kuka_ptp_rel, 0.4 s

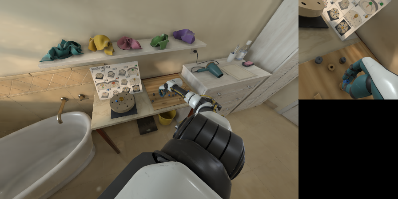R joints -1 57 71 67 -43 -14, 401 -623 890, 0 0 -100, 99 -10 0, 6, tips 16 37 124, 24 56 125, 6 60 125, -10 41 58, -21 40 52. Torso joints 458. Base. Head -47 48. Camera 44 -65 1558, 46 -49 -75, -73 -68 0

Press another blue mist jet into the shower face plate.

PTP_REL {A1 1.70, A2 -2.37, A3 9.36, A4 -3.82, A5 -6.39, A6 -0.04}
GRIP(0.0)
SET_index({index_x 0.9, index_y 0.4, index_z 0.5})
SET_ring({ring_x -0.9, ring_y 0.6, ring_z -1.5})
SET_little({little_x -0.9, little_y 1.9, little_z -1.9})
